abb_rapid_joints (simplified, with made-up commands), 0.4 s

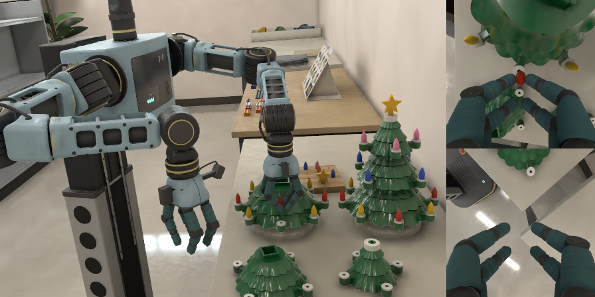R joints 115 95 -122 128 -97 85 -116, 346 -367 965, 0 0 -100, 87 -50 0, 26, tips 19 -21 131, 19 21 131, -19 21 131, -19 -21 131. L joints 82 3 -101 75 -94 77 99, 452 -56 890, -1 1 -100, 90 43 -1, 10, tips 19 13 131, 19 -13 131, -19 -10 130, -19 9 130. Torso joints 739. Base. Camera 679 -1049 1406, -33 88 -33, 94 32 -9
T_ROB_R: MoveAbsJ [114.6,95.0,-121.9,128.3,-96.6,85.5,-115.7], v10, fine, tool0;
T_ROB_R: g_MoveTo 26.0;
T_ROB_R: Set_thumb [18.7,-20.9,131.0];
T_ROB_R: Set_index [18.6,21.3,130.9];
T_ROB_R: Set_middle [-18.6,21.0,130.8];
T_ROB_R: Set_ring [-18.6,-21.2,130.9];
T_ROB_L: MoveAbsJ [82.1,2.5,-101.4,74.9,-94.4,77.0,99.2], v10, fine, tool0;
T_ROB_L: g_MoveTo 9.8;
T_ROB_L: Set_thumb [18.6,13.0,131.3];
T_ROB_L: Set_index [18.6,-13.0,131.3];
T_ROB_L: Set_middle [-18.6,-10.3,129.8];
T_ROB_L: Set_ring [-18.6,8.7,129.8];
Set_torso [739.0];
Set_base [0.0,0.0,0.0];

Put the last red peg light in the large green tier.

T_ROB_R: Set_thumb [18.7,-20.5,131.2];
T_ROB_R: Set_index [18.6,21.0,131.0];
T_ROB_R: Set_middle [-18.6,20.3,130.7];
T_ROB_R: Set_ring [-18.6,-20.4,130.9];
T_ROB_L: MoveAbsJ [80.3,0.3,-102.4,71.6,-95.8,75.1,98.5], v50, fine, tool0;
T_ROB_L: g_MoveTo 0.0;
T_ROB_L: Set_thumb [18.6,9.9,130.2];
T_ROB_L: Set_index [18.6,-7.4,129.4];
T_ROB_L: Set_middle [-18.6,-10.1,129.9];
T_ROB_L: Set_ring [-18.6,8.8,129.8];
Set_base [0.1,0.1,0.0];
